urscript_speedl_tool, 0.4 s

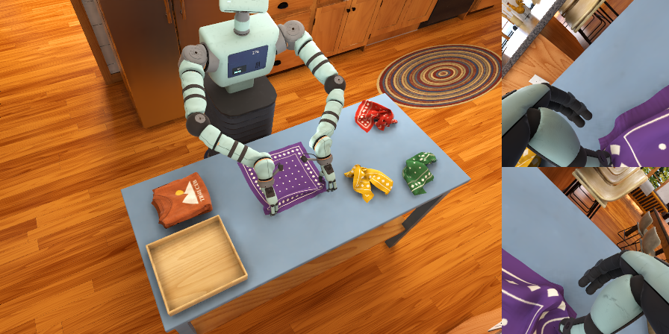R 118 1216 640, 0 100 0, 29 0 -96, 42, tips 12 12 104, 18 66 105, 3 67 105. L 353 1215 748, 0 100 0, -55 0 84, 42, tips 12 -12 104, 17 -67 105, 4 -67 105. Base. Camera 2098, 2 82 57, 100 -3 0

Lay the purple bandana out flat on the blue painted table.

speedl(in_tool([-0.020, -0.027, -0.069, 0.00, 0.00, 0.12]), a=5) # right
rq_move(122) # right
set_thumb([0.000, 0.000, 0.000]) # right
set_index([0.000, 0.000, 0.000]) # right
set_middle([0.000, 0.000, 0.000]) # right
speedl(in_tool([-0.021, 0.028, -0.067, 0.00, 0.00, -0.10]), a=5) # left
rq_move(122) # left
set_thumb([0.000, 0.000, 0.000]) # left
set_index([0.000, 0.000, 0.000]) # left
set_middle([0.000, 0.000, 0.000]) # left
set_base([0.000, 0.000, 0.000])
